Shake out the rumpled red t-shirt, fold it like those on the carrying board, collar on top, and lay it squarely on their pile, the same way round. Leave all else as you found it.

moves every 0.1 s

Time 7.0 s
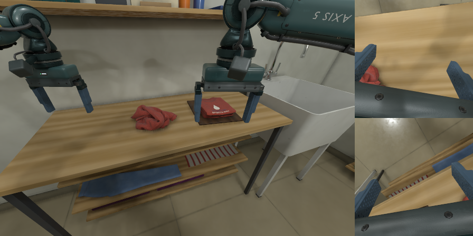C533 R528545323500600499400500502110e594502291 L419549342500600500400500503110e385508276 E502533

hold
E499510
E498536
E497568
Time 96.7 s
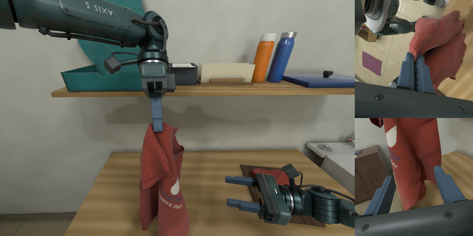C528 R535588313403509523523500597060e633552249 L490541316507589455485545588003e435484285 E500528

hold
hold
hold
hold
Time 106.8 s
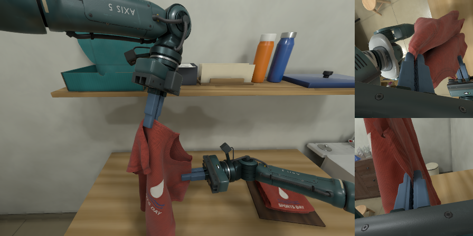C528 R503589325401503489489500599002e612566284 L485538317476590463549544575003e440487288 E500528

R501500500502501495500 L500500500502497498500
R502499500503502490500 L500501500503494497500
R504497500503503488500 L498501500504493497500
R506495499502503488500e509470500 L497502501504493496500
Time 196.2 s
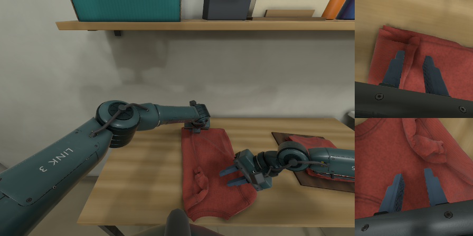C538 R543613313444582514438448558032e630539265 L523619381502586551600501495030e466545310 E500538

R532481507497506487500 L496477485494504500500
R531482507497506487500 L496476485495504500503
R529483507497505487500 L496477486495505501500
R527484506497505487504 L496479488495505501503
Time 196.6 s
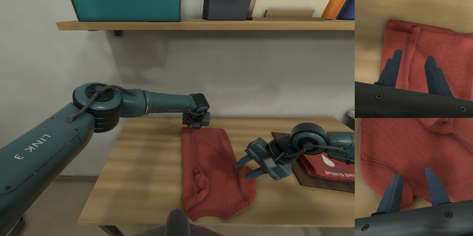C538 R557605316462591514434463565036e631536260 L521609375505590544599501488037e458536312 E500538

R520488505497506487500 L497485491494505500500
R513493503497506488500 L499490493494504500500
R507497502498503492500 L499495497497503500500
hold
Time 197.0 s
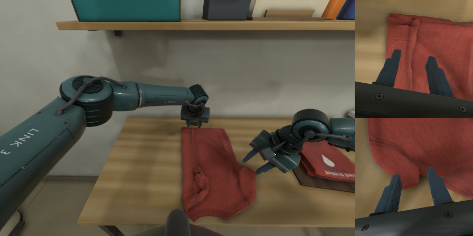C538 R563602318478597512434476571040e630533262 L520604372507592537598500482040e455533312 E500538

hold
hold
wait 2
R499501499 L500501500
hold
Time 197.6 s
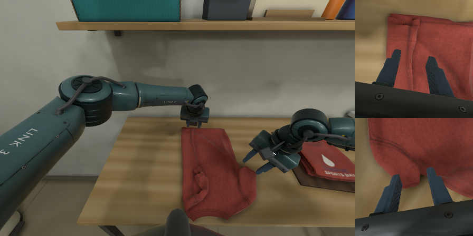C538 R563602318478597512434476571040e630533263 L520604372507592537598500482040e454533313 E500538

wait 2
B500499500
B500495500
B500490500
B500485500
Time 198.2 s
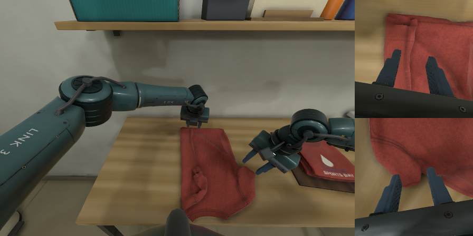C538 R563602318478597512434476571040e630533263 L520604372507592537598500481040e455533313 E500538

B500480499
B500475499
B500472499
B499469500
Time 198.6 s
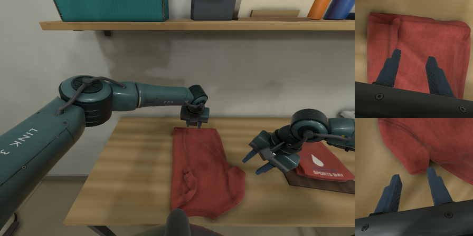C538 R563602318478597512434476571040e630533263 L520604372507592537598500481040e454533313 E500538

B499466500
B500464499
B500463499
B500463499
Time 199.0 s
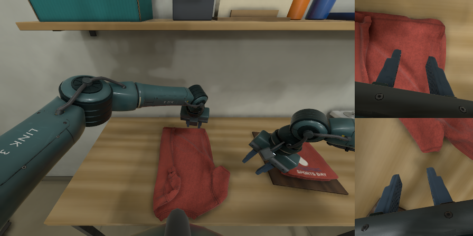C538 R563602318478597512434476571040e630533263 L520604372507592537598500482040e454533312 E500538

L500500500 B499464499
B499465499
B500467499
B500470499
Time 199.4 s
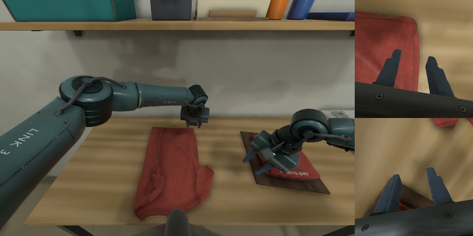C538 R563602318478597512434476571040e630533263 L520604372507592538598500482040e454534313 E500538

B500473500
B500476500
B500481499
B500486499
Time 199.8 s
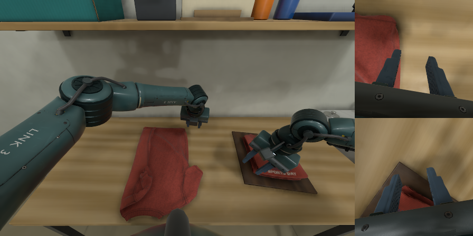C538 R563602318478597512434476571040e631533263 L520604372507592537598500482040e455534313 E500538

B500491500
hold
hold
hold
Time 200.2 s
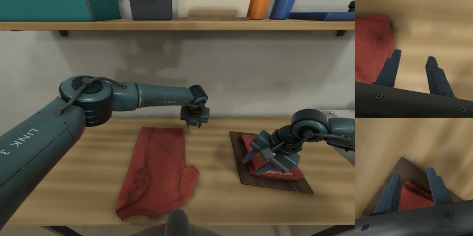C538 R563602318478597512434476571040e630533263 L520604372507592537598500482040e454534313 E500538

R494501507502496498500 L493500494499500500496
R488503515503492496500 L486500489498500500492
R482503521504491495500 L479499485497500501500
R479503525504491495500 L476499482497500501496
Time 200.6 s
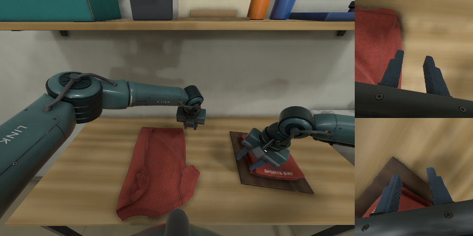C538 R559603323482597514427477564040e626532271 L515604368507593535598500481032e448531313 E500538

R477504528504491495500 L474499479497499500500
R474505531504491495500 L470500477497499500496
R472506534504491495500 L467499475497500501500
R470505536505491495500e466495537 L466499473496500501496
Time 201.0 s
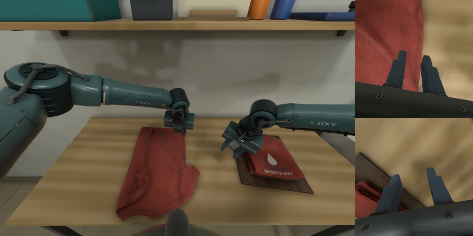C538 R549605334486598517418479554040e615530287 L504604360506594532598500482024e433527312 E500538

R469505537505490495500 L465499473496500501500
R468505538504490495500 L463499472497500501496
R468506538504491495500 L463499472497500500500
R468506538505491495500 L464499472497499500496
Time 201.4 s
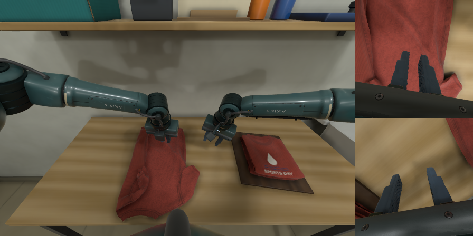C538 R534608353492597521409484539040e598530302 L487603347505596527598500482016e417523308 E500538

R468506537505491495500 L464499472496499501500e467492484
R470505536504491495500 L465499473496500501497
R472505535504491495500 L467499475497500501500
R474505533505491495500 L469500476497500501500
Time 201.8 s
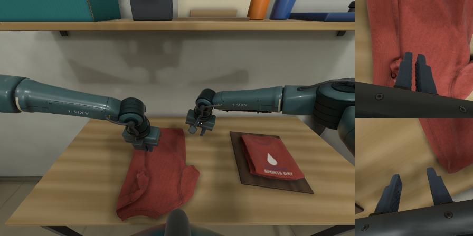C538 R521610368496596526404489525040e580534310 L472603335504597523599500483007e402521300 E500538

R476505530505491495500 L472499478497500501500
R479503527505491495500 L476499481497500501493
R482503523504491495500 L479500483496500501500
R487502518504492495500 L483500487
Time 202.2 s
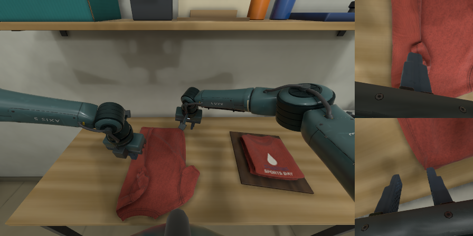C538 R511612380499595532401495511040e565538314 L461602327503598519599500483000e392521292 E500538

R493502510503495497500 L491500493498500500500
L497500497
hold
R501499500500500500500
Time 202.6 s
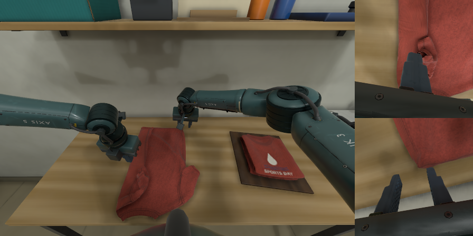C538 R509612382500594534400498506040e561539314 L458602325503598517598500483000e390522290 E500538

hold
R500500500
hold
R501501501 L501500500
R501500501 L501499500e503496501
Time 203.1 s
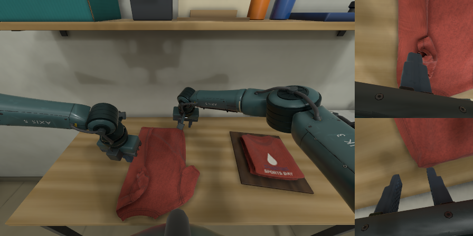C538 R510612383500594534400498506040e561539314 L459602325503598517599500483000e390522290 E500538

hold
hold
hold
L498506499500498500500
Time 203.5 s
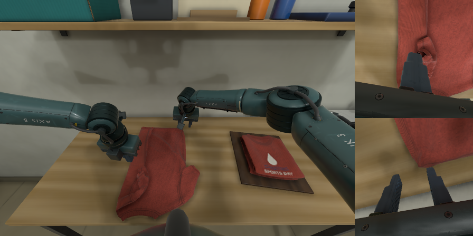C538 R510612383500594534400498506040e561539314 L459602325503598517599500483000e391521290 E500538

R500501501 L495513498499496501500
R500502501500499499500 L492522497498496501500
R499503501 L491528497498496500500
R498503502 L492528497499496500500
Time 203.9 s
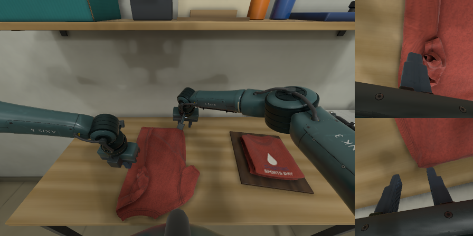C538 R510613383501594534400499505040e561539314 L455612323502599515599500489000e390525291 E500538

R498503503 L494525497499496500500
R498504503 L498521499
R498505503500499500500 L500517500e504506505
R498505503 L502512500
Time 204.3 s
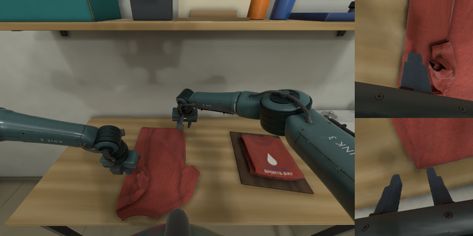C538 R509615384500594534400499505040e558541314 L455621323501599514600500492000e391530293 E500538

R499504503 L504508500
R498504503500500499500 L505505500
R498505503500499499500 L506502500
R498505502 L510500500
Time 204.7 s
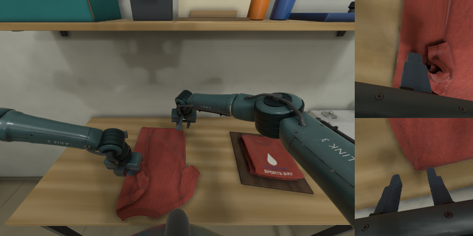C538 R508617386501594534400500504040e556543314 L457623323501599514600500492000e393531295 E500538

R499505502 L513500500
R499504502 L515500501
R499504502 L517500501
R499503502500499499500 L519500500
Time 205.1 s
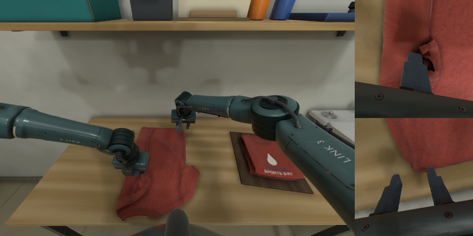C538 R508619387501594534400500503040e554545314 L464623323501599514600500492000e398532299 E500538

R500503501 L521500500
R500504501 L522500500e520500512
R500504501 L522500500e522499512
R499503501 L522500501
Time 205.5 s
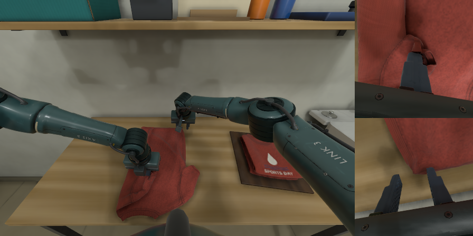C538 R507620387501594534400500503040e553546313 L473622323501599514600500492000e406532304 E500538

R499502501 L522500501
R499503500 L522500500
R500502501 L521499500
R500502501 L520496500
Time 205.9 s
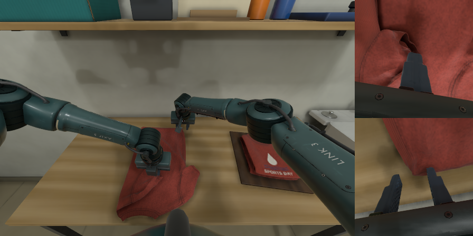C538 R507621387501594534400500503040e552547313 L483622323501599514600500492000e414533308 E500538

R500503501 L520491500
R500504500 L520488499
R500504500 L521487499501500500510
R499504500 L524490498504502500500
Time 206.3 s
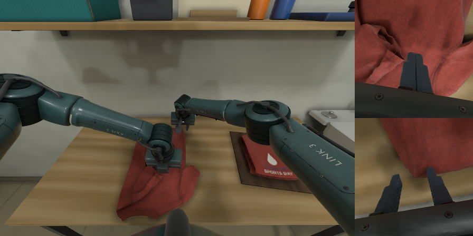C538 R507622387501594534400500503040e551548313 L492617323501599515600500492004e421531310 E500538

R500504501 L529493498507505499520e525495506
R500504500 L533494497508506499500e529495506
R500505500 L534495496508506499513e531497505
R500507500 L533496495508506498500e529498503
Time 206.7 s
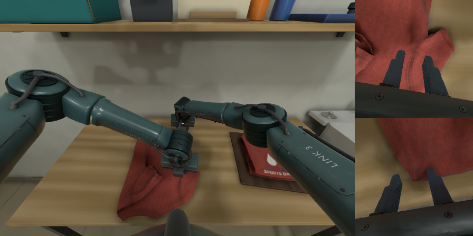C538 R507625388501594534400500503040e550549313 L506616321504596526599500483030e433530313 E500538

R500508500 L531496496508506498511
R500506500 L524496497508506499500
R500504500 L516497499508505499500
L507499500505503499500
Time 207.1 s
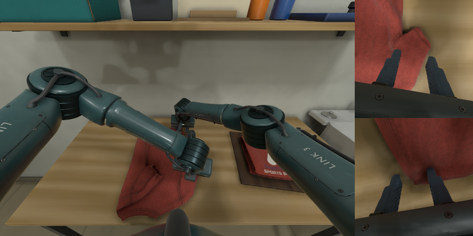C538 R507626388501594534400500503040e550551313 L515614320508593536597501476040e442529313 E500538

R500503500500500500500 L502500500
hold
hold
R499503500500500500495
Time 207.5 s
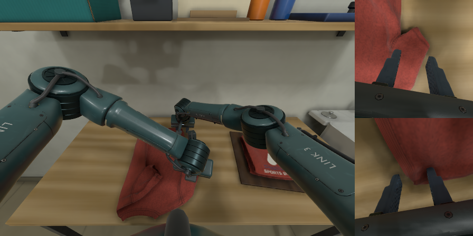C538 R507626388501594534400500503039e550551313 L515614320509593537597501475040e443529313 E500538

R498503499500500500490
R498504499
R499504500500500499495
R498504499
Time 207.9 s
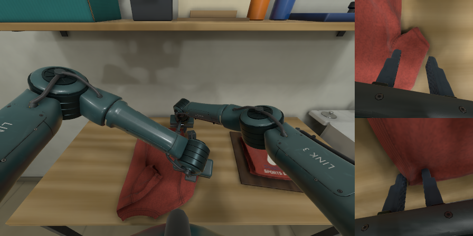C538 R506626388501594535400500503025e549551313 L515614320509593537597501475040e443529313 E500538

R499504499499500499492
R498504499
R499504499499501500495
R498505499
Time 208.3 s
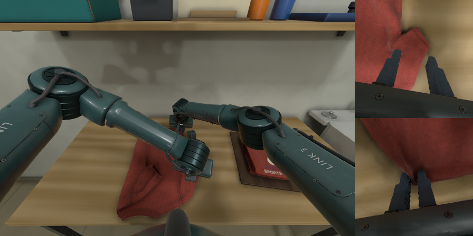C538 R505626388501594535400500503012e548551312 L515614320509593537597501475040e443529313 E500538

R499505500
R499505500500500499494
R499505499500499499494
hold
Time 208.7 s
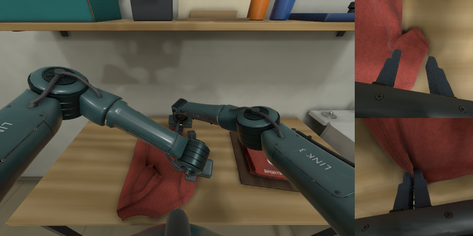C538 R504626388501594535400500503004e547551312 L515614320509593537597501475040e443529313 E500538

R501505499499500500500
hold
hold
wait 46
Re498498500
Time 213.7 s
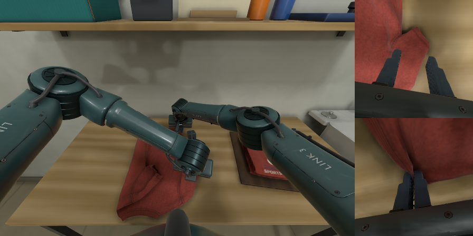C538 R504626388501594535400500503004e547551312 L515614320509593537597501475040e443529313 E500538

Re495495501
Re493490500
Re492490500
Re493492499
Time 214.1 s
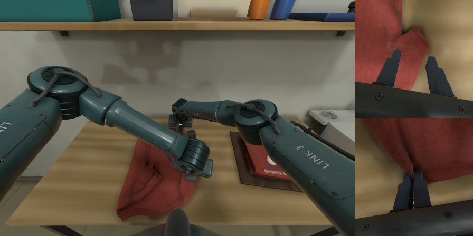C538 R504626388501594535400500503004e545547313 L515613320509593537597501475040e443529313 E500538

Re492493499
Re490493499
Re490493498
hold
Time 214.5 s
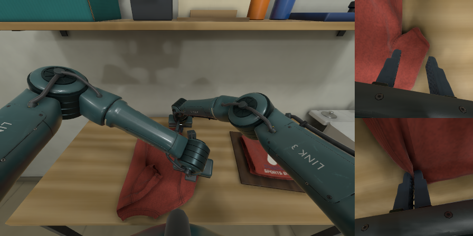C538 R504626388501594535400500503004e541543312 L515613320509593537597501475040e443529313 E500538

hold
L501501500
L502504500501500499500
L503508499
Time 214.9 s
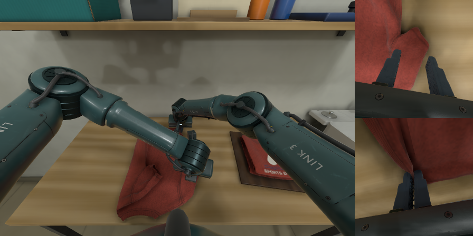C538 R504626388501594535400500503004e541542312 L515614320509592537597500475040e443530313 E500538

L504513498502501499500
L505517498
L504518499502500499500
L503517499502500499500
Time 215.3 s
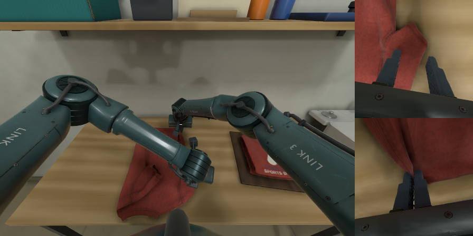C538 R504626388501594535400500503004e541542312 L517620319511591539597500474040e446534314 E500538

L502515500
L501513500e504507500
Re498501499 L500510500e504502499
L500508501e503503500
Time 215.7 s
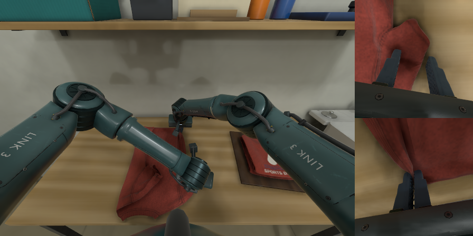C538 R504626388501594535400500503004e541542312 L517626318511591540597500474040e448537314 E500538

hold
hold
hold
L498504501500500500495
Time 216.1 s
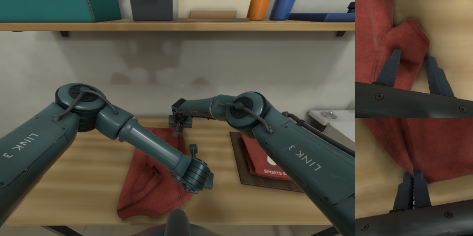C538 R504626388501594535400500503004e540542312 L518626319511591541597500474040e448538314 E500538

L497504501500500500490
L496504501
L497504501499500500490
L497504501
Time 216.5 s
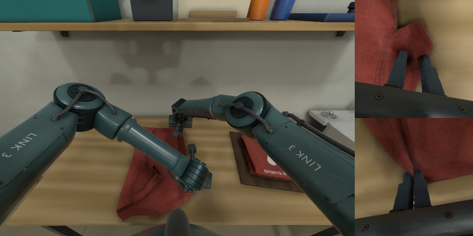C538 R504626388501594535400500503004e540542312 L516626319510590541597501474022e447538314 E500538

L497504501499500499496
L497505501
L497505501499500500494
L496505501
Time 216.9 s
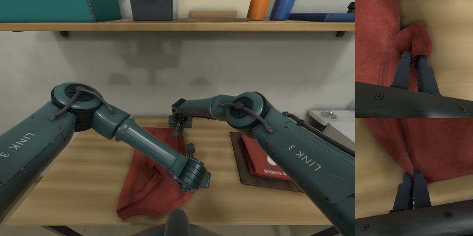C538 R504626388501594535400500503004e540542312 L515626320511590541597500474012e446538314 E500538

L497505500499500500494
L497505500499500500494
hold
hold
hold
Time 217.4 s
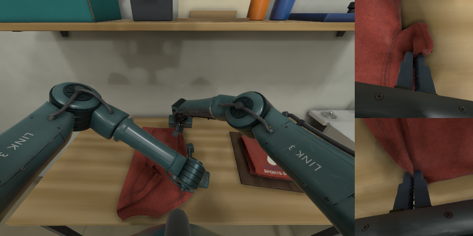C538 R504626388501594535400500503004e540542312 L515626320511590541597500474005e445538314 E500538

L499505500499500500490
hold
hold
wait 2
R500502499 L496499500499498499500
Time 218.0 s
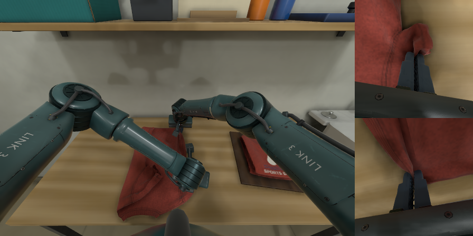C538 R504626388501594535400500503004e540542312 L515626320511590541597500474003e445538314 E500538

R499498499500500500500 L494492499498497497500
R498494499501500500500 L493483499498497495500
R497489499e504492501 L491477498498497495500
R495489500501500499500e503495501 L490479499498498495500
